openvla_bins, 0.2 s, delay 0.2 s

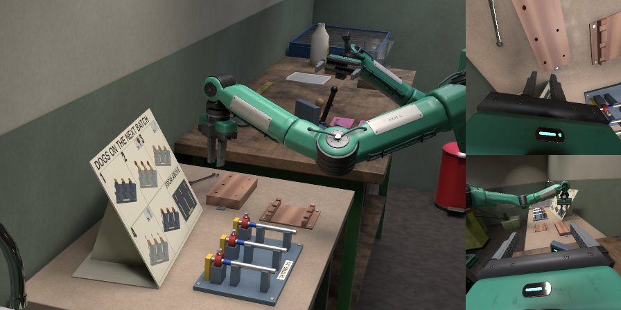R 333 -269 2408, -40 35 -85, -91 -25 33, 110. L -47 14 2048, -6 94 33, 67 28 -68, 28. Base. Camera 812, 6 -94 -33

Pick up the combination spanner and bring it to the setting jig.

128 128 128 128 128 128 255 117 123 162 128 122 126 64 128 128 128
